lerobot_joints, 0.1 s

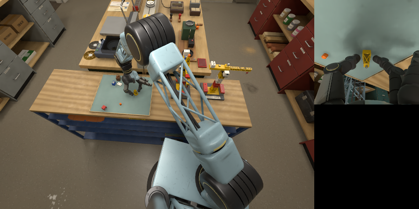R joints -51 56 -1 82 1 56 89, 517 540 865, -16 -20 -97, 77 -64 0, 35, tips 0 -30 176, 30 125 157, 0 28 178, -30 122 159. Torso joints 564. Base. Camera 3 222 1698, 47 13 -87, 28 -96 0
{"j1.pos": -50.9, "j2.pos": 55.9, "j3.pos": -1.5, "j4.pos": 82.4, "j5.pos": 1.0, "j6.pos": 56.2, "j7.pos": 88.8, "grip.pos": 23, "thumb_x.pos": 0.0, "thumb_y.pos": -30.4, "thumb_z.pos": 176.1, "index_x.pos": 30.3, "index_y.pos": 125.0, "index_z.pos": 156.7, "middle_x.pos": 0.0, "middle_y.pos": 28.1, "middle_z.pos": 178.3, "ring_x.pos": -30.3, "ring_y.pos": 122.4, "ring_z.pos": 159.1, "t1.pos": 564.1, "forward.pos": 0.0, "left.pos": 0.0, "turn_left.pos": 0.0}

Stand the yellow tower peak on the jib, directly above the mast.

{"j1.pos": -50.9, "j2.pos": 56.6, "j3.pos": -1.5, "j4.pos": 82.3, "j5.pos": 1.0, "j6.pos": 55.7, "j7.pos": 88.8, "grip.pos": 22, "thumb_x.pos": 0.0, "thumb_y.pos": -28.4, "thumb_z.pos": 176.1, "index_x.pos": 30.3, "index_y.pos": 124.7, "index_z.pos": 156.9, "middle_x.pos": 0.0, "middle_y.pos": 26.1, "middle_z.pos": 178.3, "ring_x.pos": -30.3, "ring_y.pos": 125.1, "ring_z.pos": 156.5, "t1.pos": 564.1, "forward.pos": 0.0, "left.pos": 0.0, "turn_left.pos": 0.0}
